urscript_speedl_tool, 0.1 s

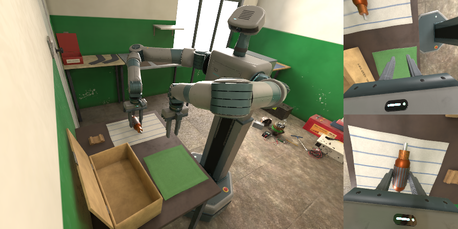R -160 691 832, -1 100 -1, -87 -1 -50, 53. L 65 606 671, 0 100 0, 87 0 50, 40. Base. Camera 739, 6 58 81, 99 -10 0

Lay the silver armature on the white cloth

speedl(in_tool([-0.002, -0.030, 0.072, 0.00, 0.00, 0.00]), a=5) # right
rq_move(171) # right
speedl(in_tool([0.000, 0.003, -0.001, 0.00, 0.00, 0.00]), a=5) # left
rq_move(175) # left
set_base([0.000, 0.000, 0.00])
